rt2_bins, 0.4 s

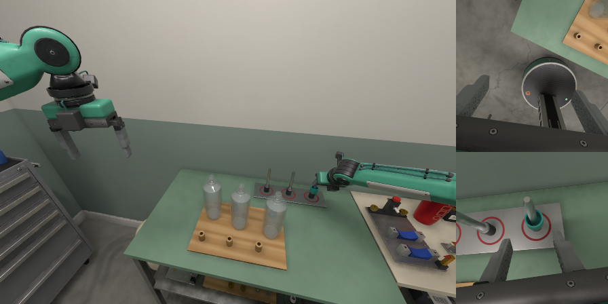R 711 -465 153, 57 -10 -81, -19 -98 -1, 54. L 513 273 479, 0 0 -100, 0 -100 0, 110. Base. Camera 145 -6 706, 84 -5 -54, -6 -100 0

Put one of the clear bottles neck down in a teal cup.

0 67 141 140 119 76 143 130 128 128 128 128 128 128 0 128 128 128
